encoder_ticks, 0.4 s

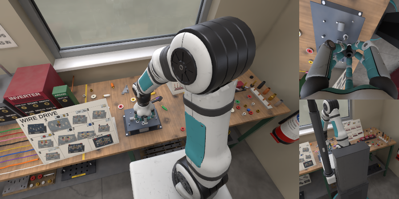R joints -16 14 133 -1 33 -123, 419 104 992, 0 -1 -100, -77 64 -1, 31, tips 0 -23 146, 22 -8 146, 14 19 146, -14 20 146, -22 -7 146. Torso joints 763. Base. Camera 14 171 1701, 59 -14 -80, -23 -97 0
1862,2206,3566,2037,2421,646,31,0,-23,146,22,-8,146,14,19,146,-14,20,146,-22,-7,146,763,0,0,2048

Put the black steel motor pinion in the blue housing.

1848,2231,3568,2047,2391,615,17,0,-10,140,4,-4,137,3,6,137,-2,5,136,-5,-1,137,763,0,0,2048
